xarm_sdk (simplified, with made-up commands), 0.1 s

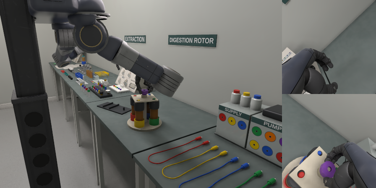R 399 -4 968, 0 0 -100, 100 -6 0, 30, tips 8 24 123, 24 68 124, 6 70 125, -10 43 56, -22 42 51. L 453 378 1033, 0 0 -100, -99 16 0, 36, tips 15 -21 124, 24 -72 126, 6 -73 125, -10 -40 66, -21 -39 60. Base. Camera -102 -842 1245, 48 83 -29, 87 -50 -1
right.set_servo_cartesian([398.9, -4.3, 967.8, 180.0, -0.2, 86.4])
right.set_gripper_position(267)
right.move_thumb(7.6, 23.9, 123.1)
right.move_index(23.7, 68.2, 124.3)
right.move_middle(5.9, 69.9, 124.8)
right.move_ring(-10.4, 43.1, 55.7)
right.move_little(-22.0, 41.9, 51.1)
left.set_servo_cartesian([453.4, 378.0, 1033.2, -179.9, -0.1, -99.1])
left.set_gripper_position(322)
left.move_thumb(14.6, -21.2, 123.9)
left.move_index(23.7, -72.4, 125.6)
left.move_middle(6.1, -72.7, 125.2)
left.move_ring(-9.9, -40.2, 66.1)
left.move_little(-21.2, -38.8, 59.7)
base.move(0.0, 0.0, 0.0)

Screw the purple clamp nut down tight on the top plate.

right.set_servo_cartesian([398.3, -6.6, 967.3, 180.2, 0.1, 85.2])
right.set_gripper_position(146)
right.move_thumb(11.1, 29.4, 122.1)
right.move_index(23.2, 66.2, 123.9)
right.move_middle(6.1, 67.4, 123.8)
right.move_ring(-10.2, 42.6, 55.8)
right.move_little(-21.4, 41.5, 51.1)
left.set_servo_cartesian([453.9, 378.0, 1032.9, -180.0, -0.1, -99.1])
left.set_gripper_position(323)
left.move_thumb(14.7, -21.0, 123.9)
left.move_index(23.7, -72.3, 125.6)
left.move_ring(-10.0, -40.6, 65.5)
left.move_little(-20.9, -38.8, 59.7)
base.move(-0.2, 0.1, 0.0)
